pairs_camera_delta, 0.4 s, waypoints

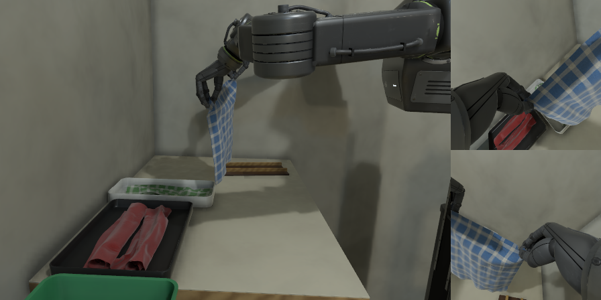R 30 -232 1032, -26 96 9, -96 -26 9, 0, tips 15 39 102, 17 47 105, 3 46 104, -11 43 102, -23 44 92. L -41 -124 858, -3 93 38, 96 13 -23, 0, tips 13 -35 105, 20 -42 106, 2 -42 106, -10 -38 103, -23 -40 92. Base. Camera 373, 2 -97 -24

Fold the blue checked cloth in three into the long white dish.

R: position x=+4 y=+8 z=-3 rotation rx=-1.5 ry=+3.1 rz=-0.4 thumb thumb_x=+1 thumb_y=+12 thumb_z=-6 index index_x=+0 index_y=-10 index_z=-4 middle middle_x=+0 middle_y=-4 middle_z=-1 ring ring_x=+0 ring_y=+0 ring_z=+0 little little_x=+0 little_y=+0 little_z=+0 | L: position x=-14 y=-22 z=-11 rotation rx=-6.8 ry=+4.7 rz=+4.6 thumb thumb_x=+3 thumb_y=-23 thumb_z=-10 index index_x=-4 index_y=+13 index_z=-6 middle middle_x=+2 middle_y=+8 middle_z=-4 ring ring_x=+0 ring_y=+0 ring_z=+0 little little_x=+0 little_y=+0 little_z=+0 | base forward=+0 left=+0 turn_left=+0.0
